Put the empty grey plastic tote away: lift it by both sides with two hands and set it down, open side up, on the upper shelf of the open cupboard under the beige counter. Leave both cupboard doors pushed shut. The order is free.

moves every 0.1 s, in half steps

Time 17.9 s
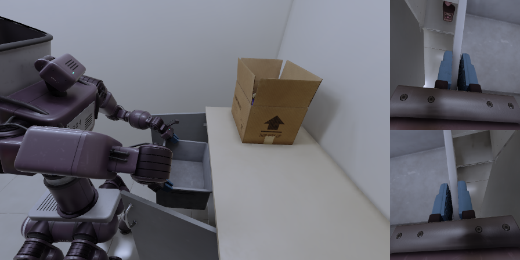C534 R480683394570571500499501400013e476587341 L483682492569572500500499400013e370651527

R554522463499504490500e497510480 L557518472501506487500e527556436
R547516473497504492500e499508487 L548512480e514564418
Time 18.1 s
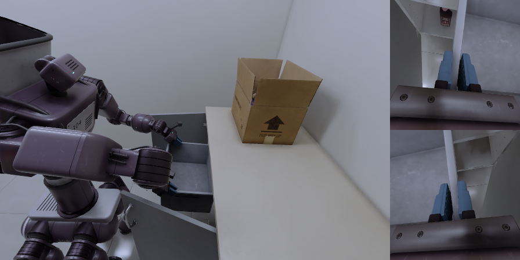C534 R485685391572569500499501400013e476588339 L489685489571570499499499400013e374656522

R541512479e500506492 L542510486501504490500e510562411
R540510483497504494500e499506493 L541506490501504490500e513556405
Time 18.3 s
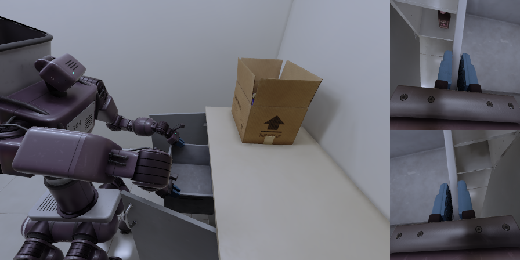C534 R489687390573569499498501400013e476589338 L493686488572570499499499400013e376663512

R538512484e497508494 L541506490501504490500e513562374
R551516486499504496500e499508499 L555508493503506492500e534548390
